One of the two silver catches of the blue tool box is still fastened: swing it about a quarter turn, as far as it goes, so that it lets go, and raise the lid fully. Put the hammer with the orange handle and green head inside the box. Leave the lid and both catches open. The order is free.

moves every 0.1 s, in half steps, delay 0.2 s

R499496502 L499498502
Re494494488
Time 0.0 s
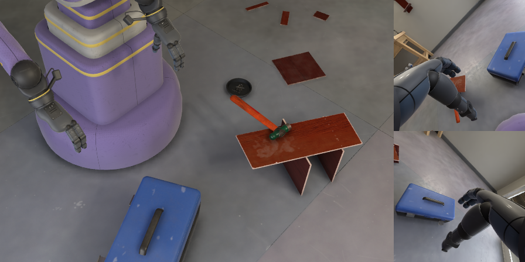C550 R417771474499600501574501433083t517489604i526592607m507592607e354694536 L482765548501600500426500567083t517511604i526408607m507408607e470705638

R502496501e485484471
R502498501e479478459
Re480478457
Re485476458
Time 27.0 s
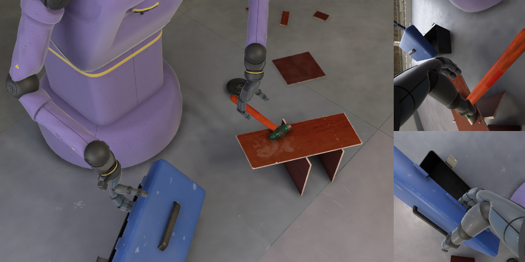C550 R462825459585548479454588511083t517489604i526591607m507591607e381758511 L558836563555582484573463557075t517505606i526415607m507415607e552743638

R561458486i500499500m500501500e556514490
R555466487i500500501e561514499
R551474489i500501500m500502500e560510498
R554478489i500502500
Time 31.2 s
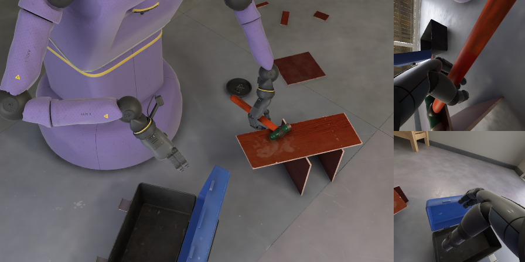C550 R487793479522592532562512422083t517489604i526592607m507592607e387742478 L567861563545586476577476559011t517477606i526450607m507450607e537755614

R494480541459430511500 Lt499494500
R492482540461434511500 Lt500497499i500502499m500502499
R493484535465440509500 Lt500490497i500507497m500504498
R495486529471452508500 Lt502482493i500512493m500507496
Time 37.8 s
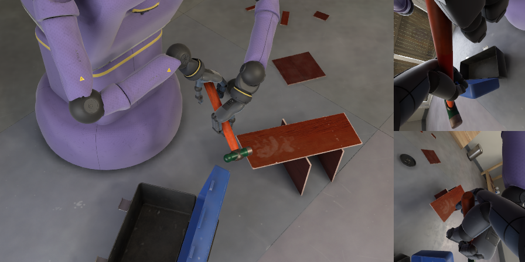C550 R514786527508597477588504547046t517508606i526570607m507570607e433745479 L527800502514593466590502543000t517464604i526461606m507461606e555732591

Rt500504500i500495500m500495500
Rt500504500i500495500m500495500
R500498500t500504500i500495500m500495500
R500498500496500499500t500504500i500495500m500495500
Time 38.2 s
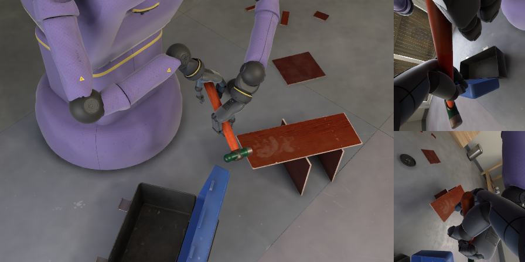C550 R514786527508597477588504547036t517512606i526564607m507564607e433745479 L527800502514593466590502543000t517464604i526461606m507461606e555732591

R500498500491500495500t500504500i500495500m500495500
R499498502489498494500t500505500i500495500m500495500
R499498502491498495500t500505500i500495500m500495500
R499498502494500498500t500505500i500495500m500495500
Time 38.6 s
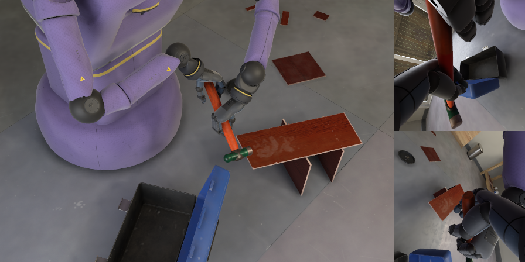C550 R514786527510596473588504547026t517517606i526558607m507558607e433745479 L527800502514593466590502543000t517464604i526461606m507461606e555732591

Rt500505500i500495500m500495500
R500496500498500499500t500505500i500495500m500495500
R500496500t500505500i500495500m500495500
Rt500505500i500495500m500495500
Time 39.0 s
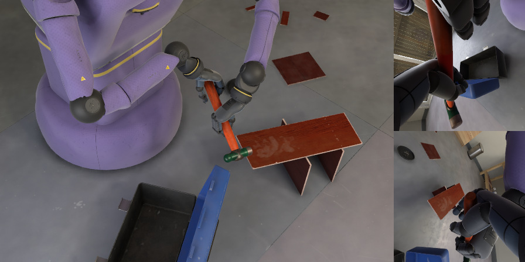C550 R514786527512595470588504547014t517522606i526552607m507552607e433746480 L527800502514593466590502543000t517464604i526461606m507461606e555732591

Rt500505500i500495500m500495500
Rt500505500i500496500m500496500
Rt500505500
Rt500505500m500501500
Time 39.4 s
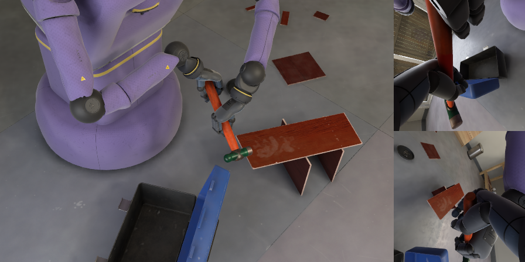C550 R515786527512594469588504547003t517528606i526546607m507546607e433746480 L527800502514593466590502543000t517464604i526461606m507461606e555732591

Rt500507498i500495498m500497499
Rt501514494i500489494m500493496
Rt502520490i500484491m500490495
Rt503520490i500484490m500491495 L499498502t502482492i500513492m500507496
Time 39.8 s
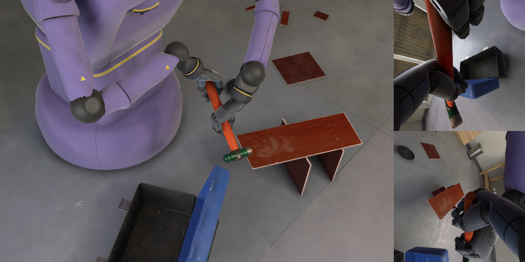C550 R514786526512594469588504547000t517533605i526544607m507544607e433746480 L527799502514593466590502543000t517464604i526461606m507461606e555732591

Lt501493497i500505497m500503498
Ri500485491m500491496 Lt500501500i500499500m500499500
Lt500503500i500497500m500497500
Lt500504500i500496500m500496500
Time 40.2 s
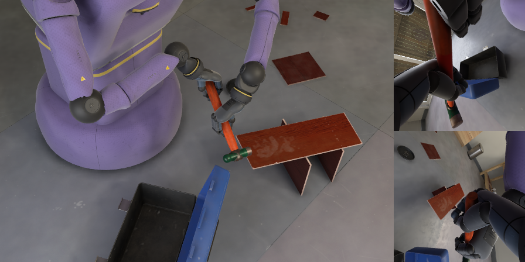C550 R514786526512595470588504548000t517537603i526542605m507542605e433746480 L526800502513593466590502543000t517465604i526460606m507460606e555732591

Rm500491495 Lt500516501i500482501m500480500
Rt503518491i500485490 Lt500532500i500474500m500466499
Lt500537501i500469501m500459497
Lt500529499i500467500m500457494
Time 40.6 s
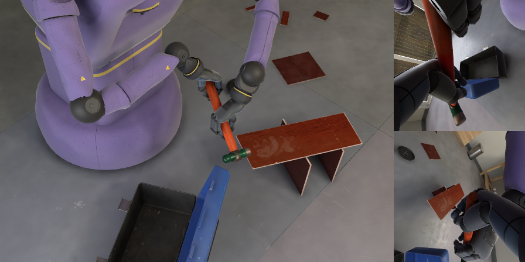C550 R514786527512595470588504548000t517537603i526542606m507542606e433746480 L527800502514593466590502543011t517474605i526448607m507448607e555732591

Rt502513495i500488493m500493496 Lt500518498i500478500m500477498
Rt501508497i500491495m500494497 Li500489500m500488500
Rt501505499i500494497m500496498 Lm500498501
hold
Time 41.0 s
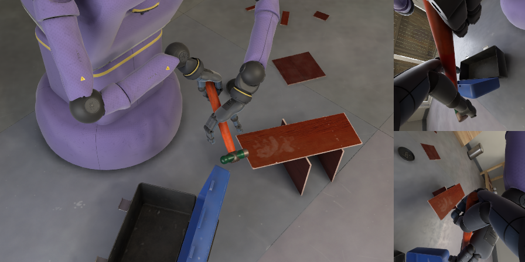C550 R514786526511595471588504547000t517536604i526542606m507542606e433746480 L527800502514593465590502543083t517509605i526409606m507409606e555732591

hold
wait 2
L499494502
L501486498
L505474491
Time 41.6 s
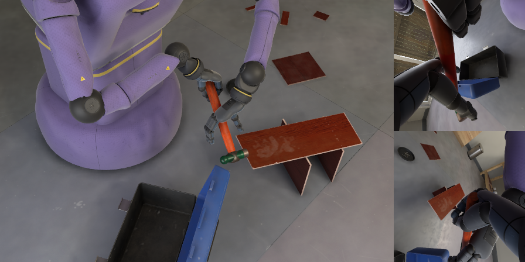C550 R514786526511595471588504547000t517535605i526542606m507542606e433746480 L527800502514593465590502543083t517511604i526408607m507408607e555732591

L511458483
L516442479
L524436488
L532440504
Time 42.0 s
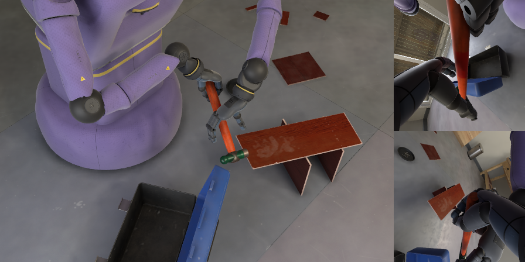C550 R514786526511595471588504547000t517535605i526542606m507542606e433746480 L528793499514593465590502543083t517511604i526408607m507408607e556730590

L542456535e532476534
L548470562e536480558
L555480580e535488575
L553484581e529492578
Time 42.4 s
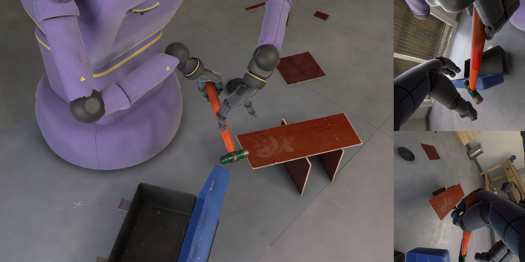C550 R514786527511595471588504547000t517535605i526542606m507542606e433746480 L536783503514593465590502543083t517511604i526408607m507408607e561724593

L552488580e523492575
L545488573e514490567
L533490553
L520492533
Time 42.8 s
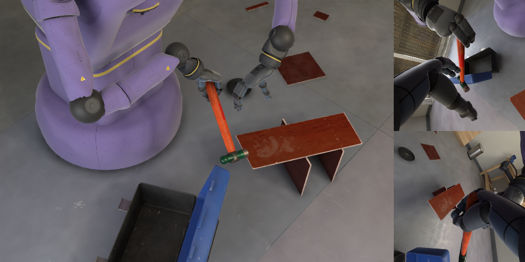C550 R514786527511595471588504547000t517535605i526542606m507542606e433746480 L548780520514593465590502543083t517511604i526408607m507408607e568720611

L508496516502500501500
L504496505
hold
hold
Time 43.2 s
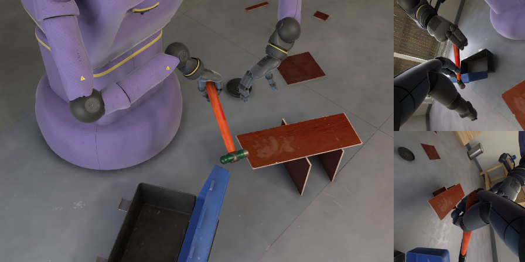C550 R514786527511595471588504547000t517535605i526542606m507542606e433746480 L552779526514593466590502543083t517511604i526408607m507408607e570719619

hold
hold
hold
L498498499
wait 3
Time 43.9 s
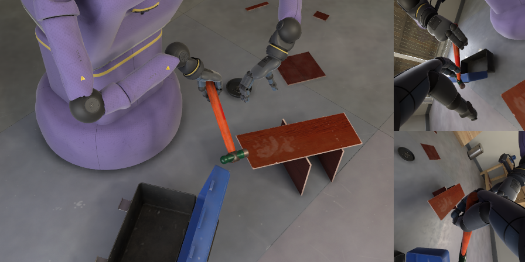C550 R515786527511595471588504547000t517535605i526542606m507542606e433746480 L552779526514593466590502543083t517511604i526408607m507408607e570719619

R489492491498504499500
R476490482498508499500
R455488463499516502500t500508497i500492496m500494497
R439486445500522503500t501510496i500490495m500493496e439488468
R427494431502526501500t501508497i500492496m500494497e420482463
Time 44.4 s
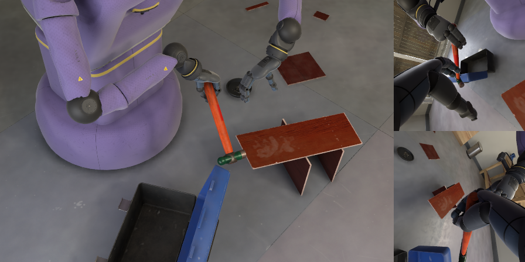C550 R512786525510595471589504545000t517535605i526542606m507542606e430746479 L552779526514593466590502543083t517511604i526408607m507408607e570719619

R421502426503528502500t501510496i500491495m500493496
R421516426503526502500t501513495i500489494
R425532424500524503500t501515493i500487492m500492495
R432550428500522503500t502517492i500486491m500491494
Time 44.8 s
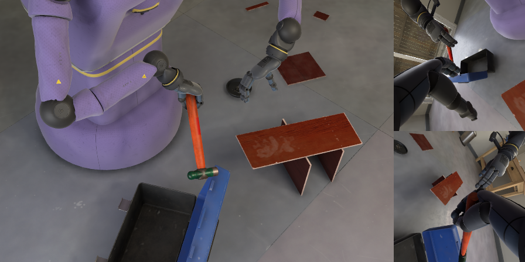C550 R497785511503597474596505528000t517535604i526542606m507542606e413742472 L552779526514593466590502543083t517511604i526408607m507408607e570719619

R437564431499520502500t502519491i500485490m500490494
R442576435499518502500e448484503
R451582439499514502500
R454588442499514502500
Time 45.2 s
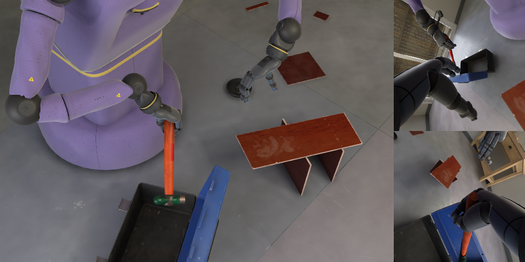C550 R482797495496597477599507512000t517537604i526541606m507541606e394737470 L552779526514593466590502543083t517511604i526408607m507408607e570719619

R453590443499514502500i500485490m500490494
R458588450499512502500
R466586456497510500500 L499496502
R474586468497508500500
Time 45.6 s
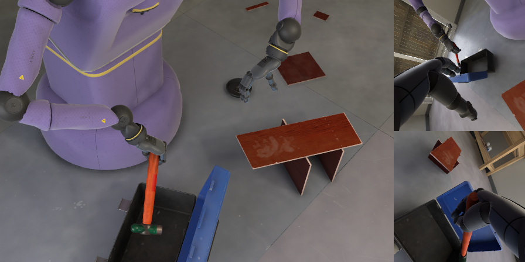C550 R471816482492598480600508501000t517537604i526541605m507541606e387736472 L552779526514593466590502543083t517511604i526408607m507408607e570719619

R485578481497506500500
R493556492497504500500
R497534498
R500512500
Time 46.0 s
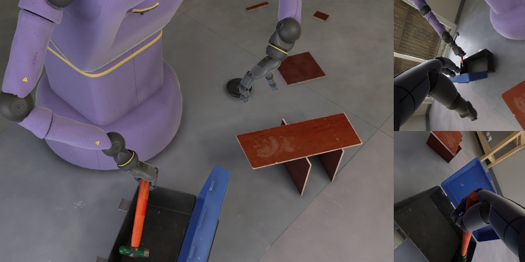C550 R465836475491598482600508495000t517537604i526541605m507541605e389743477 L552779526514593466590502543083t517511604i526408607m507408607e570719619

hold
R500494500
R500494500496500502500
hold
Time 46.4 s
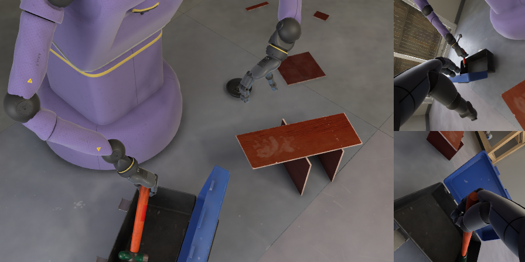C550 R465841475491598482599508494000t517537604i526541605m507541605e391745480 L552779526514593466590502543083t517511604i526408607m507408607e570719619

R500494500494500501500
hold
hold
R498506496502500501500
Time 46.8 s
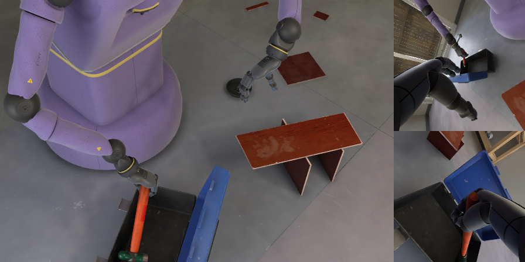C550 R465841475490598482599509494000t517537604i526541605m507541605e391745480 L552779526514593466590502543083t517511604i526408607m507408607e570719619

R495516486507498498500
R496524479511496496500m500489494
R494530475515496497500
R494532475515496497500
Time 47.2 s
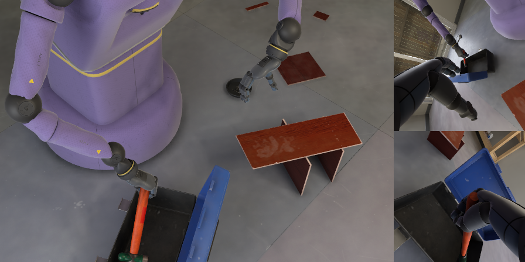C550 R464843473491598485600508495000t517537604i526541605m507541605e392745479 L552779526514593466590502543083t517511604i526408607m507408607e570719619

R493532470514496495500
R494530472514496495500
R494530472514498498500
R495528476511498499500
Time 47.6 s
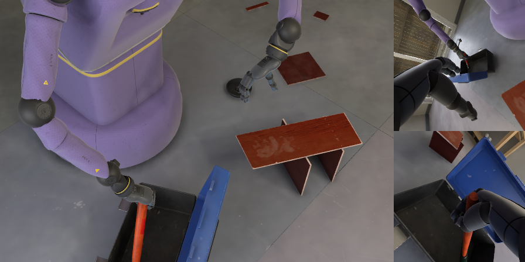C550 R463851468495600498600505499000t517537604i526541605m507541605e404743473 L552779526514593466590502543083t517511604i526408607m507408607e570719619

R497524485
R496522495
R497520500497498500500m500489493
R500512503
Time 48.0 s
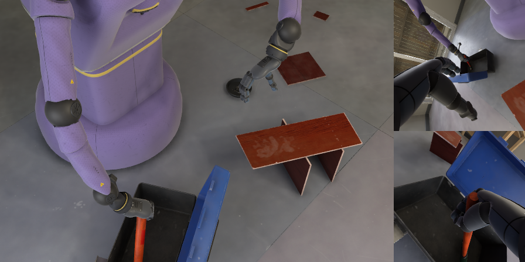C550 R462858464497600508600503501000t517537604i526541605m507541605e419747477 L552779526514593466590502543083t517511604i526408607m507408607e570719619

hold
Rm500490494
hold
hold
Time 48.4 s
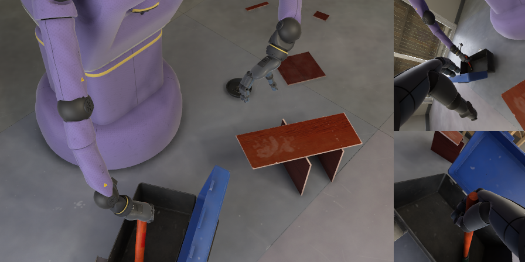C550 R462861464497600508600503502000t517537604i526540605m507540605e423752484 L552779526514593466590502543083t517511604i526408607m507408607e570719619

R500502507493500502500
R500512513488498506500t503518492
R502520524481492511500
R504526531478488516500
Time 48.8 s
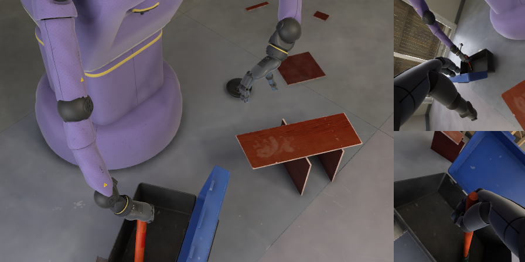C550 R462862464496600506600504501000t517537604i526540605m507540605e423752484 L552779526514593466590502543083t517511604i526408607m507408607e570719619

R506528532477488517500
R504526528478490516500
R501518521483494512500m500490494
R500510513491496508500
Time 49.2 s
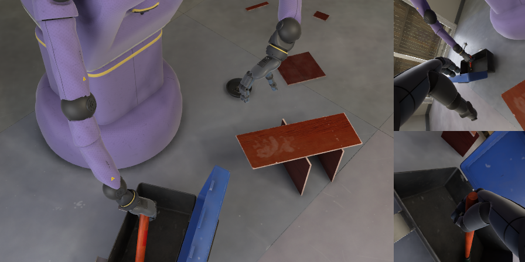C550 R463868469487599491599514507000t517537604i526540605m507540605e425754489 L552779526514593466590502543083t517511604i526408607m507408607e570719619

Ri500486491
hold
hold
hold
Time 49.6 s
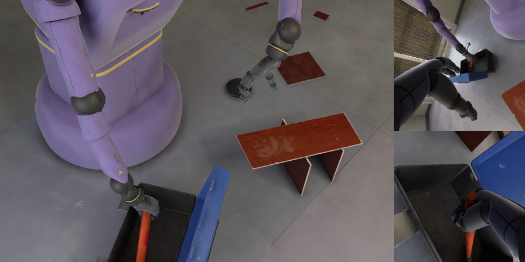C550 R463872472481597484597521510000t517537604i526540605m507540605e429757496 L552779526514593466590502543083t517511604i526408607m507408607e570719619

R499494502501500498500t502514494i500489493m500493496
Rt501505498i500496498m500498499
Rt500499500i500501500m500501500
Rt500497500i500503500m500503500
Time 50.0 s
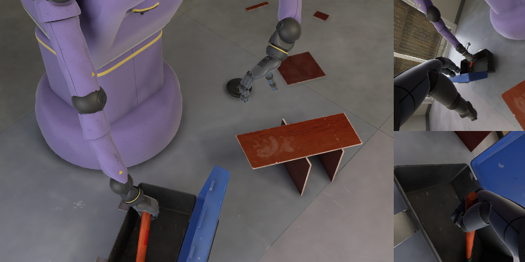C550 R463872472482597484598520509000t517536604i526540605m507540605e430758497 L552779526514593466590502543083t517511604i526408607m507408607e570719619

Rt500496500i500505500m500505500
Rt500481501i500517500m500522501
Rt500465500i500531499m500535499
Rt500457499i500540500m500545497
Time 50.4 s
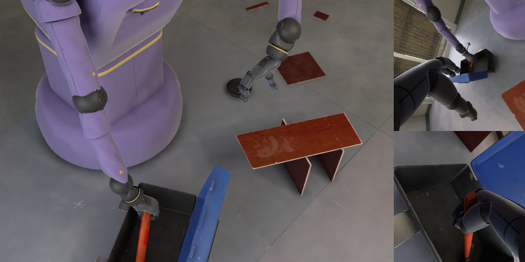C550 R463872472482597484598520509000t517532604i526545606m507545606e430758498 L552779526514593466590502543083t517511604i526408607m507408607e570719619

Rt500470498i500532500m500536497
Rm500518499
Ri500507501m500508501
Rm500502501
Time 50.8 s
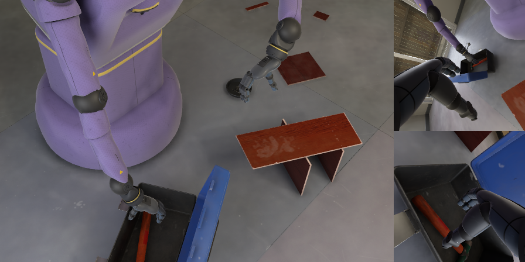C550 R463872472481597484597520510082t517491605i526588606m507588606e430758498 L552779526514593466590502543083t517511604i526408607m507408607e570719619

hold
hold
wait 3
R493488502
R496476502
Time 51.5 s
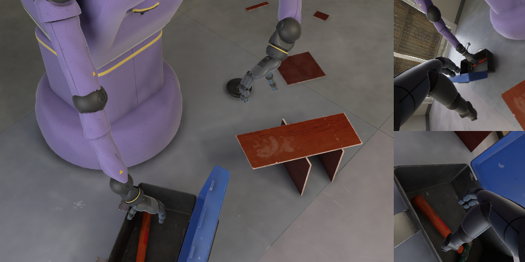C550 R463872472481597484597520510083t517489604i526592607m507592607e430758498 L552779526514593466590502543083t517511604i526408607m507408607e570719619

R501466498500500500500
R502460504
R498450506
R498440506
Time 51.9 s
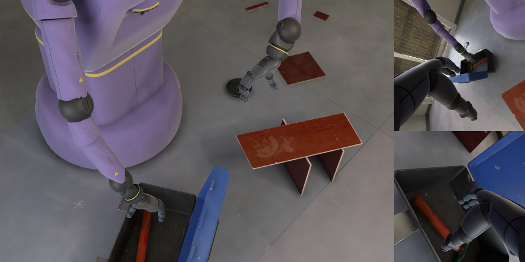C550 R463868471481597484597521509083t517489604i526592607m507592607e423754487 L552779526514593466590502543083t517511604i526408607m507408607e570719619

R495432509
R489422517e430466466
R480414525
R469408537
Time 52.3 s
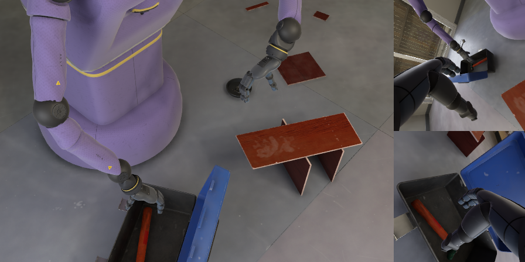C550 R463855472481597484597521509083t517489604i526592607m507592607e410747477 L552779526514593466590502543083t517511604i526408607m507408607e570719619

R461404548
R458406551
R462414549
R471438538
